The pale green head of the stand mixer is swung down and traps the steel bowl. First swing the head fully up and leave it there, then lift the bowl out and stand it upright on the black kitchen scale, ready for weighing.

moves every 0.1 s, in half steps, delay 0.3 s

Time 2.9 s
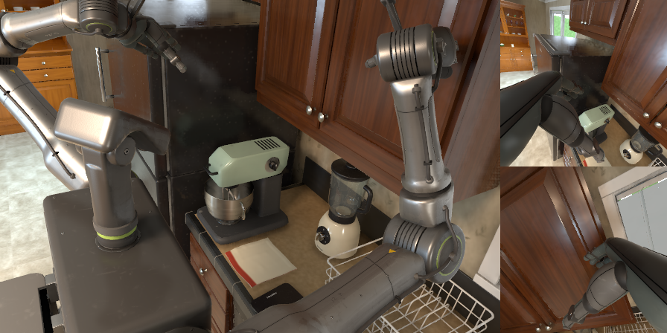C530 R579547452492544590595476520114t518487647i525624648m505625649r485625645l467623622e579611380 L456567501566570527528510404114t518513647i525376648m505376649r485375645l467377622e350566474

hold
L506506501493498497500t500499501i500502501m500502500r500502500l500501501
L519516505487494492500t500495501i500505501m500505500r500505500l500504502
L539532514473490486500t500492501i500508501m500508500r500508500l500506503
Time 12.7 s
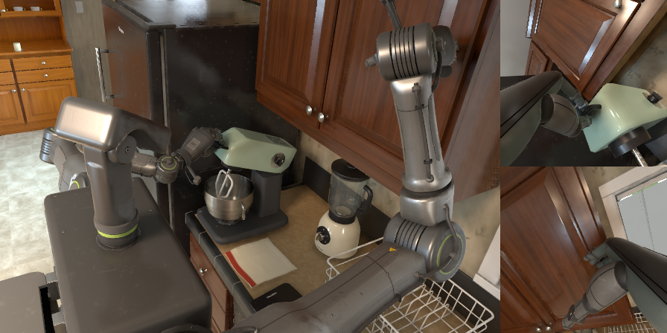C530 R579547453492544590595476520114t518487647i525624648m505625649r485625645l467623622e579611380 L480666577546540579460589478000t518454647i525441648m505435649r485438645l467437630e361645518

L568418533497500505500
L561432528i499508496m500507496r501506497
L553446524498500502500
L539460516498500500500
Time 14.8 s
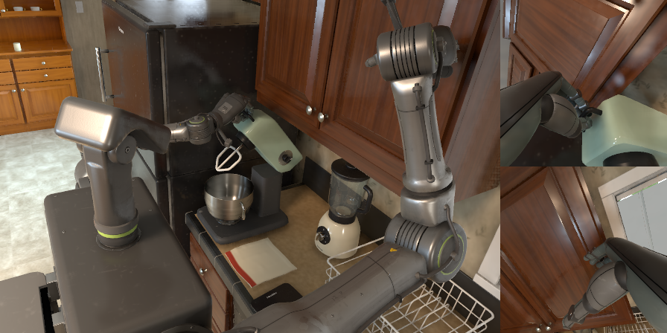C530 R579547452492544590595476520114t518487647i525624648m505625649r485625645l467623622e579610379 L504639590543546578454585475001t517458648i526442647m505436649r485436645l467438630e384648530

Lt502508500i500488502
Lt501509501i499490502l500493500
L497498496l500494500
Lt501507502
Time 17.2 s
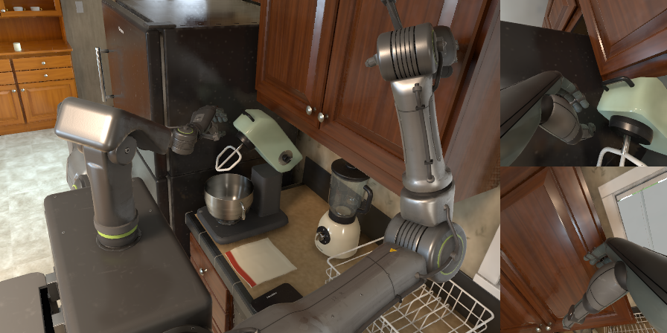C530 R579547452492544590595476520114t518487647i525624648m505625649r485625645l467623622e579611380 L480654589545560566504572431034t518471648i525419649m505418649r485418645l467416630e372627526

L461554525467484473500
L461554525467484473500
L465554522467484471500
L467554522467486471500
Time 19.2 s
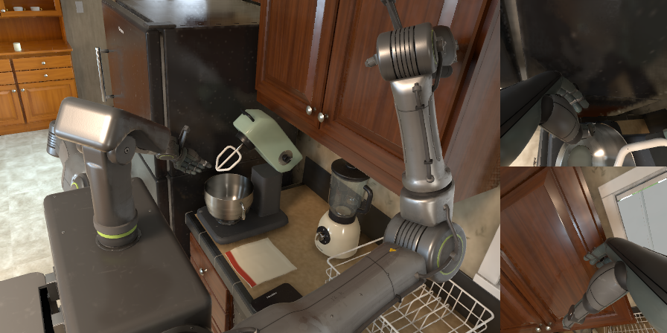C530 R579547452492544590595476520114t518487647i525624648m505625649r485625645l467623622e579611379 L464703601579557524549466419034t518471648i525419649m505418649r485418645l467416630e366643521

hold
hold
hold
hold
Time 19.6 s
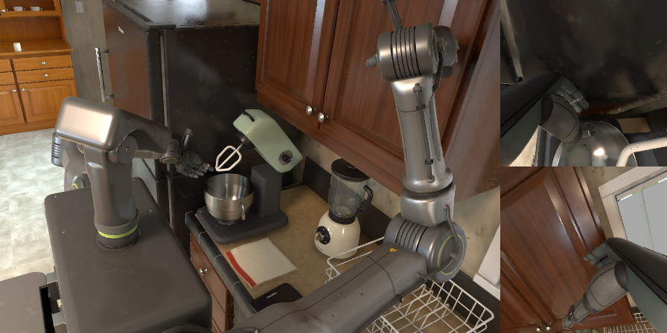C530 R579547452492544590595476520114t518487647i525624648m505625649r485625645l467623622e579611379 L466706602579557524549466420034t518471648i525419649m505418649r485418645l467416630e367649521

L497496496
L495496497
hold
hold
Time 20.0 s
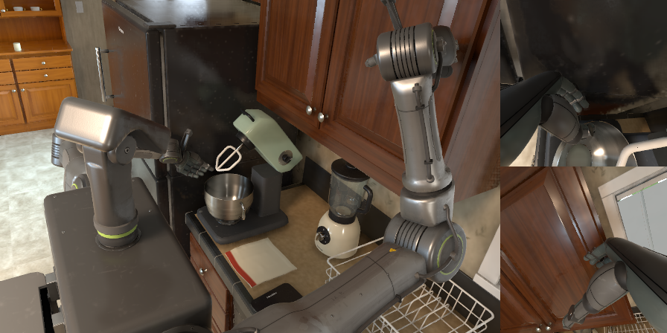C530 R579547452492544590595476520114t518487647i525624648m505625649r485625645l467623622e579611379 L466706602579557524549466420034t518471648i525419649m505418649r485418645l467416630e367649521

hold
hold
L504504499t500497500i500502500m500503500r500503500l500502500
L510514500t500493499m500501500
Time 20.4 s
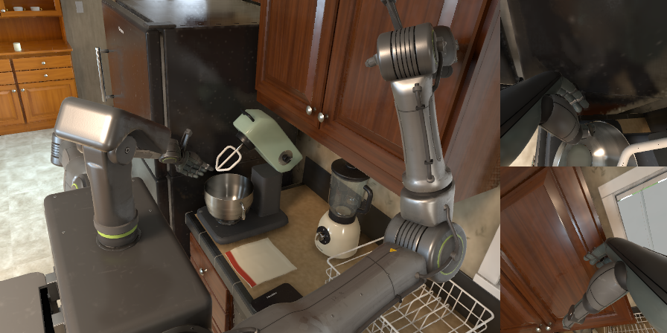C530 R579547452492544590595476520114t518487647i525624648m505625649r485625645l467623622e579611379 L466706602579557524549466420034t518471648i525419649m505418649r485418645l467416630e367649521

L519528503t499499500i501500500r500501500l500501500
L523538504t500498499i501500500m500501500r500501500l500501500
L527544506t501490497i500505499m500503499
L527544504t500501500i500500501m500501500
L525538504502500500500t500499500i499500500
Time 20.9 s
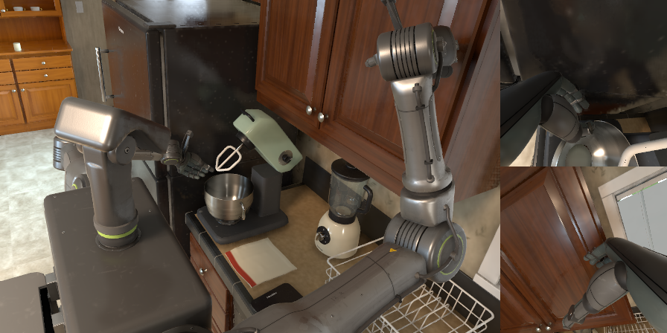C530 R579547452492544590595476520114t518487647i525624648m505625649r485625645l467623622e579611379 L467708602579557524549466420028t518466648i525420649m505420649r485420645l467417630e368653520

L521530503t499506502i500498501
L516524501
L512520500
L508512499t500501500
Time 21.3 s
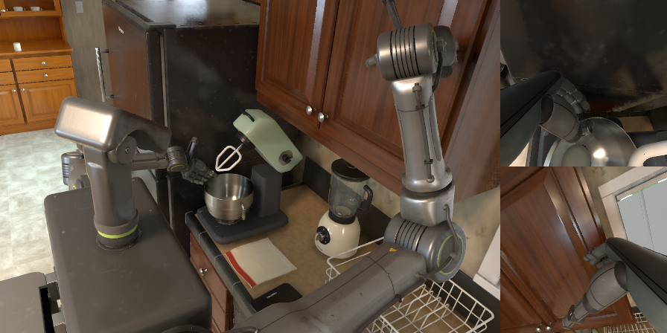C530 R579547452492544590595476520114t518487647i525624648m505625649r485625645l467623622e579611380 L472716604579557523548466420025t518464647i525421649m505421649r485421645l467418630e373666519

hold
hold
L499498496t500498500i500503499m500501500r500501500l500502500
Lt500496500i500506499m500504500r500505500l500506500
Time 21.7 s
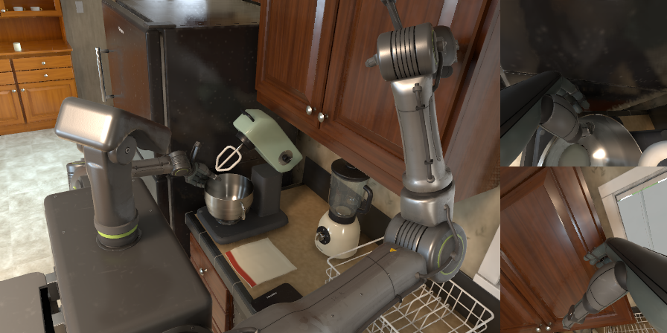C530 R579547452492544590595476520114t518487647i525624648m505625649r485625645l467623622e579611379 L474720604579556524548466419028t518467648i525421650m505421649r485421645l467418630e376672518

Lt500496500i500506500
Lt500496500m500504500r500505500l500506500
Lt500496500i500504500m500504500r500505500l500506500
Li500505500m500504500r500505500l500506500
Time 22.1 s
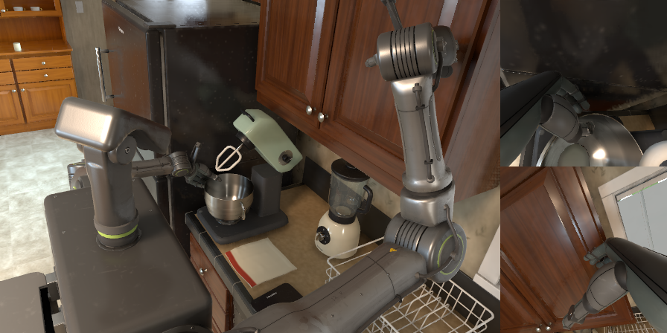C530 R579547452492544590595476520114t518487647i525624648m505625649r485625645l467623622e579611379 L475720605579556524548466419025t518466648i525423649m505422649r485422645l467420630e377673518

Lt500496500i500505500m500504500r500505500l500506500
Lt500496500i500505500m500504500r500505500l500506500
Lt500496500i500505500m500504500r500505500l500506500
Lt500496500i500505500m500504500r500505500l501505500
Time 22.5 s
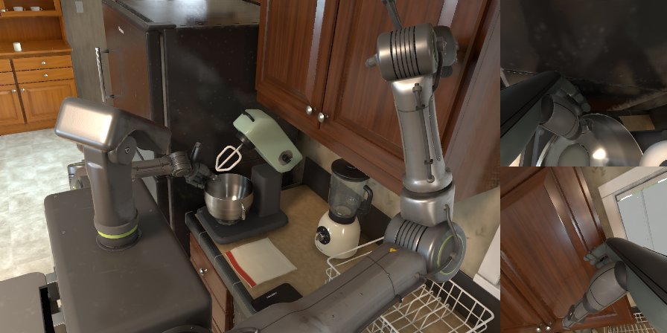C530 R579547452492544590595476520114t518487647i525624648m505625649r485625645l467623622e579611380 L475720605579556524548466419015t518461648i525429649m505427649r485429645l467428630e377673518

Lt500501500i500505500m500504500r500501500
Li500504500m500505500
Lm500505500r500499499
Lt500498500m500502500r500501500
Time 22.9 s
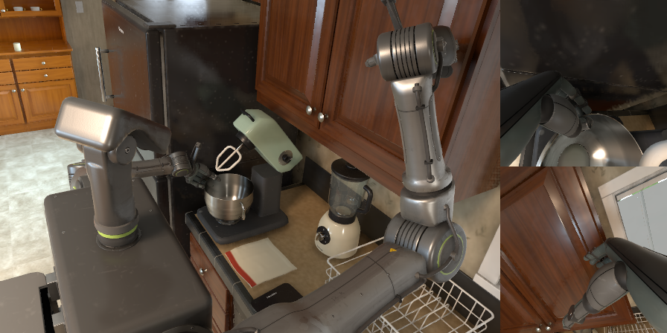C530 R579547452492544590595476520114t518487647i525624648m505625649r485625645l467623622e579611380 L475720605579556524548466419006t518458648i525435649m505432649r485434645l467435630e377673518

Lt501486496i499507497m500502498r500502499l500503500
Lt502474491i499513495m500505497r500503499
L499494496t504467485i498517492m501508495r501505498
L497486496t504469486
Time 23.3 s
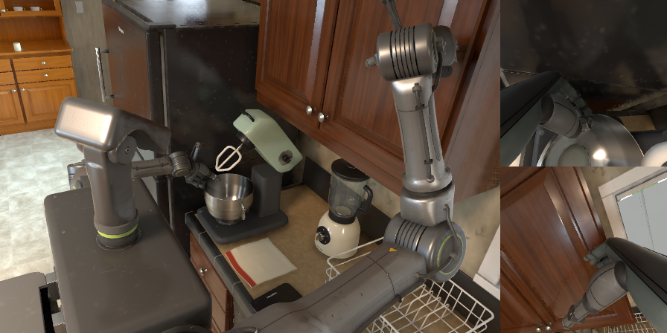C530 R579547452492544590595476520114t518487647i525624648m505625649r485625645l467623622e579611380 L475720605579556524548466419003t518459648i525439650m505436649r485434645l468437630e377673518

L495476495t504469486i499517492m501510495l500501500
L490464491t506469487i503518492m500509496
L486452490l500502499
L486450488t508468487i502516493
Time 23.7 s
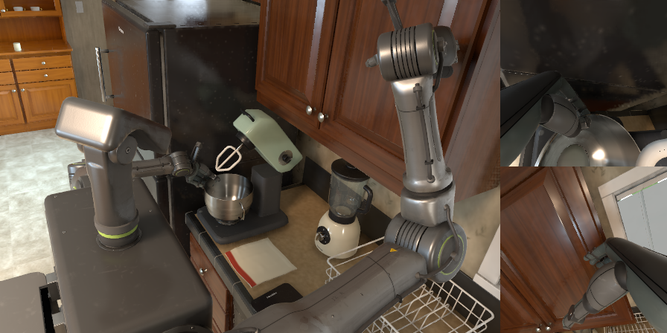C530 R579547452492544590595476520114t518487647i525624648m505625649r485625645l467623622e579611379 L475720605579557524549467419000t516455647i520440649m505436648r485434645l467439630e377673518

L486454486t509467486i497511495l501504498
hold
L493480493t510466486l502504499
L497490494495500497500
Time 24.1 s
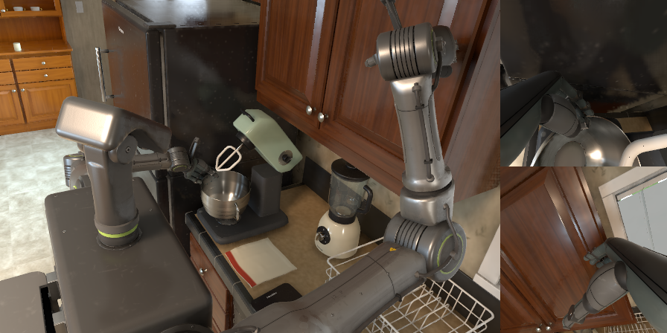C530 R579547452492544590595476520114t518487647i525624648m505625649r485625645l467623622e579610379 L473714604579557525549468419000t514457648i528445648m505436649r485433645l467438631e374667519

hold
L497494496495500497500t512467485r500506497
hold
L497494494495500497500
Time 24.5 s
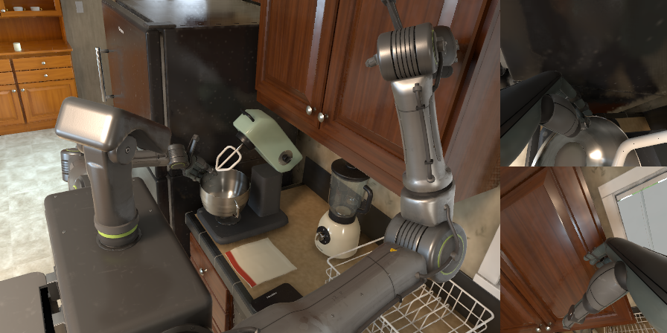C530 R579547452492544590595476520114t518487647i525624648m505625649r485625645l467623622e579611379 L472711603579557525549467419000t514456648i525443648m505436649r485433645l466439631e372662520

hold
hold
Lt513466485m501508496
hold
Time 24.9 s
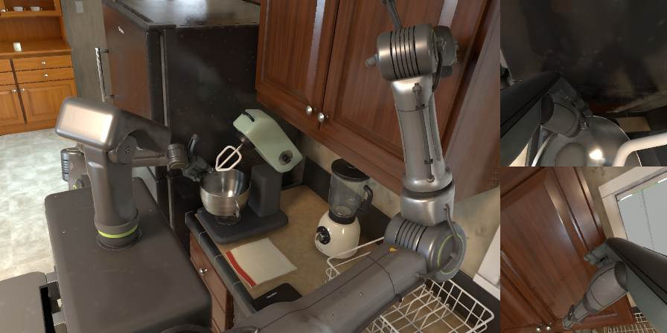C530 R579547452492544590595476520114t518487647i525624648m505625649r485625645l467623622e579611379 L472711603579556524549466419000t514456648i525443648m505436649r485433645l466439631e372662520

hold
L499494494
Lt514466485
hold
L499492494
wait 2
Lt515466484
L500496490496502499500
L505498479496504499500
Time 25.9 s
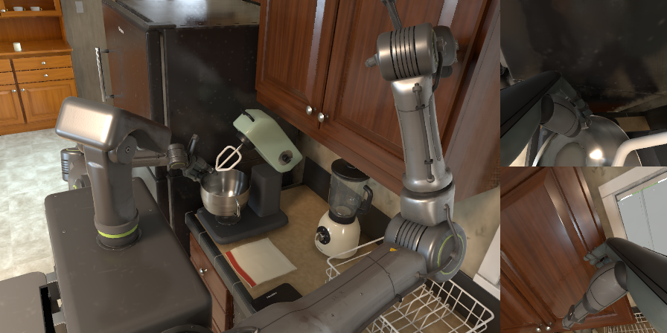C530 R579547452492544590595476520114t518487647i525624648m505625649r485625645l467623622e579611379 L472711603579556524549466419000t515456648i525443648m506436649r485433645l467440631e372662520

L512500464495508497500
L521504444497510496500
L532506424497516496500
L543506406498520498500
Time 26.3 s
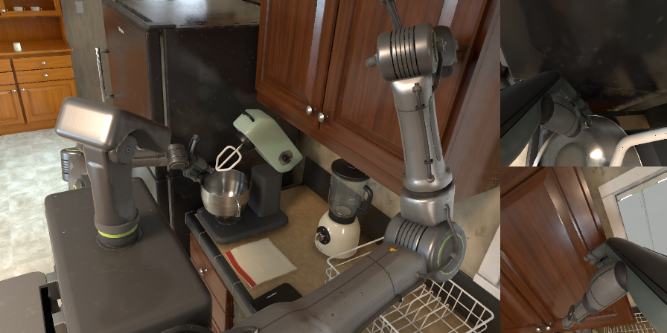C530 R579547452492544590595476520114t518487647i525624648m505625649r485625645l467623622e579611379 L473712602579557523548466419000t516456648i525442648m506436649r485433644l467440630e372662520

L551506394496522499500
L558502387496524499500t515466484r501505498l503503498
L564500386495524497500
L568496385495526497500
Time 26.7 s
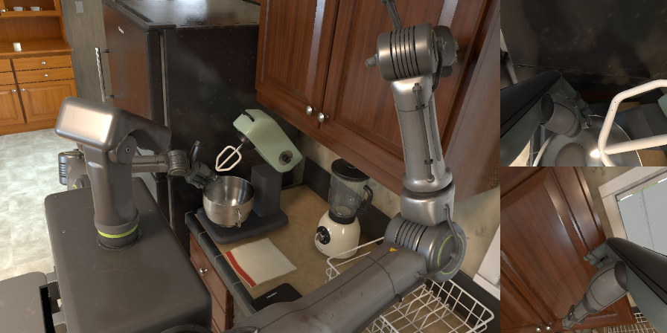C530 R579547452492544590595476520114t518487647i525624648m505625649r485625645l467623622e579611379 L479713590581556516540466415000t516456648i525442648m506436649r485433644l467440630e370664518

L571494387495524497500l502502499
L573492389498524498500
L575492388496524499500
L575492390496524499500
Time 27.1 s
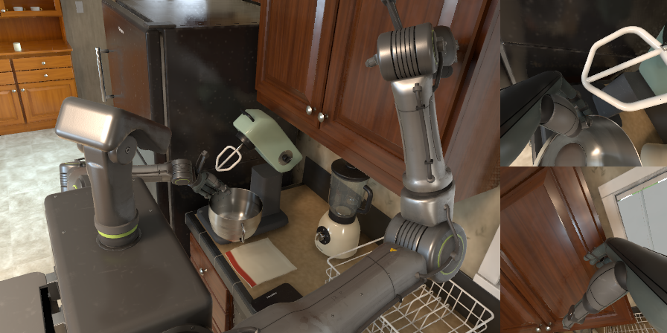C530 R579547452492544590595476520114t518487647i525624648m505625649r485625645l467623622e579611379 L488714573582556506530466411000t517456648i525442648m506436649r485433644l468440630e371672516

L577492392495524497500
L579492392495524497500
L579492392495524497500
L580490394496522499500
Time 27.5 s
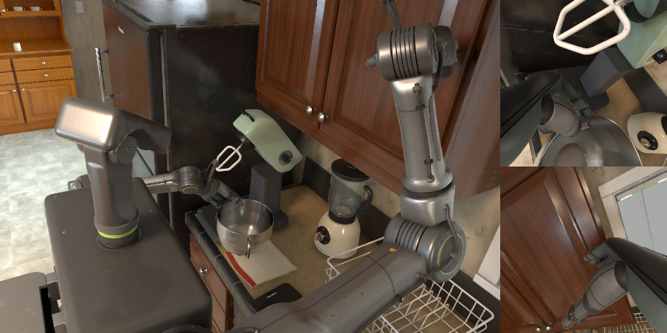C530 R579547452492544590595476520114t518487647i525624648m505625649r485625645l467623622e579611380 L500714555582557496519466408000t517456648i525442649m506436649r485433644l468440630e378684512

L580490394496522499500
L582492393496524499500
L582492393496524499500t515466484l501501499
L582494393498524498500
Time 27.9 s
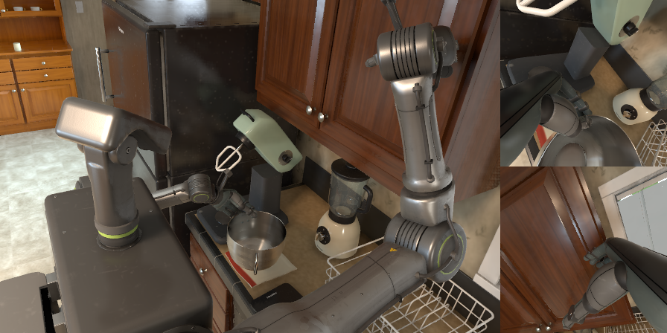C530 R579547452492544590595476520114t518487647i525624648m505625649r485625645l467623622e579610380 L515714535581556484505466406000t517456648i525442649m506436649r485433644l468440630e390700506

L582496395496522499500
L582500395496522499500
L580504398496522501500
L575510402496520501500
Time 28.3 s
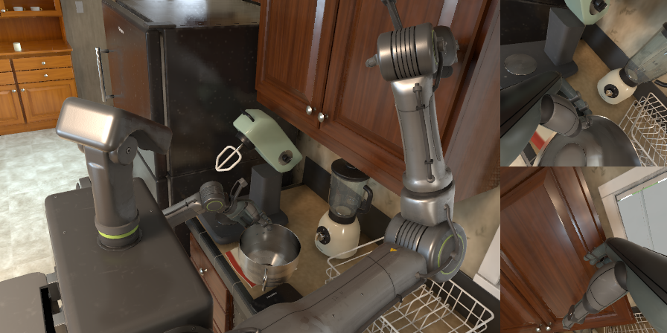C530 R579547452492544590595476520114t518487647i525624648m505625649r485625645l467623622e579610380 L528713518579556474493466406000t518456648i525442649m506436649r485433644l468440629e407715496

L562518419496518501500
L546526438496514501500
L528532459
L513532478
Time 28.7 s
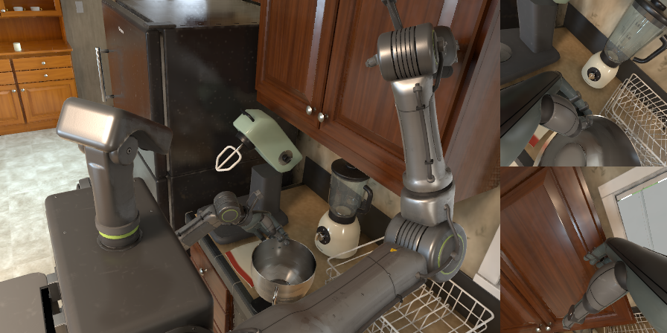C530 R579547452492544590595476520114t518487647i525624648m505625649r485625645l467623622e579610380 L540715503575556466483466407000t518456648i525442649m506436649r485433644l468440629e425726480

L502526489
hold
hold
hold
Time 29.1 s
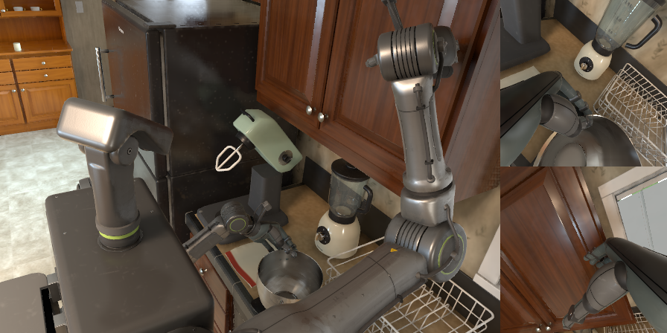C530 R579547452492544590595476520114t518487647i525624648m505625649r485625645l467623622e579610380 L546721495573556461477466409000t518456648i525442649m506436649r485433644l468440629e432730469

hold
L502496498
L506498497
L509498494496500503500
L511500494
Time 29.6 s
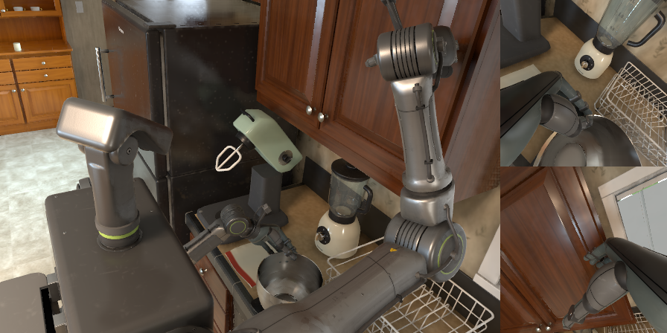C530 R579547452492544590595476520114t518487647i525624648m505625649r485625645l467623622e579610380 L546722495573556461477466409000t518456648i525442649m506436649r485433644l468440629e432731468

L511500494
L507504495
L501506496
L499508496
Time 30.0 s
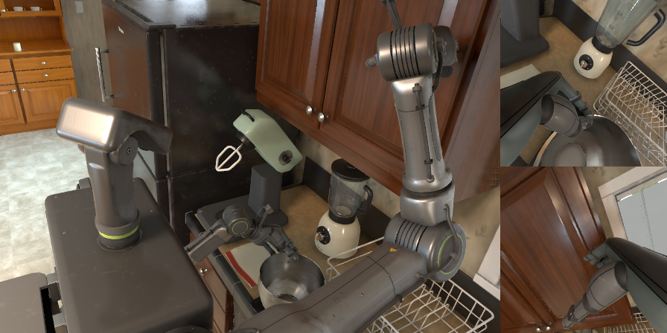C530 R579547452492544590595476520114t518487647i525624648m505625649r485625645l467623622e579610380 L548723495573557461477466409000t518456648i525442649m506436649r485433644l468440629e433731467

L497510496
L497512496
L498492498
hold
